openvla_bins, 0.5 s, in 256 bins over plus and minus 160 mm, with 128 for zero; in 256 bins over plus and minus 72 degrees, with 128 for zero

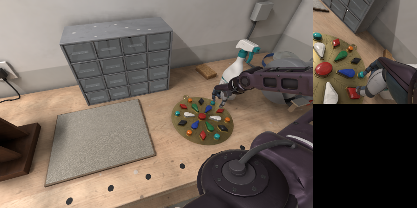R 269 -7 679, 3 75 66, -35 -61 71, 20, tips 12 17 105, 13 62 106, 5 36 62, -9 34 55, -18 33 50. Base. Head -43 46. Camera 1407, 0 -69 -72

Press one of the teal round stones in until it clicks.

128 136 136 128 128 128 62 128 128 128 128 128 128 128 128 128 128 128 128 128 128 128 128 128 128 128 128
